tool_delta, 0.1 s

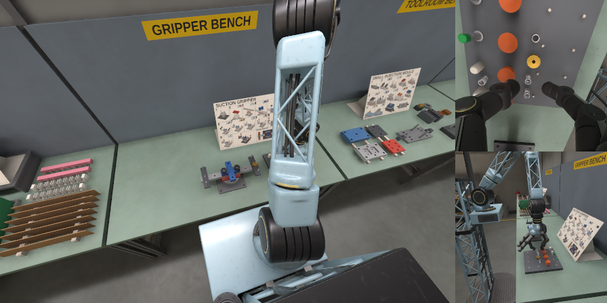R 340 827 534, 0 100 -2, 35 -2 -94, 31, tips 0 -29 176, 30 125 157, 0 26 178, -30 125 157. Base. Head -17 54. Camera 921, 0 81 59, 100 0 0

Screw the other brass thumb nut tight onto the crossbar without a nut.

R521504520500501512501t500500500i500500500m500500500r500501500 B500500500
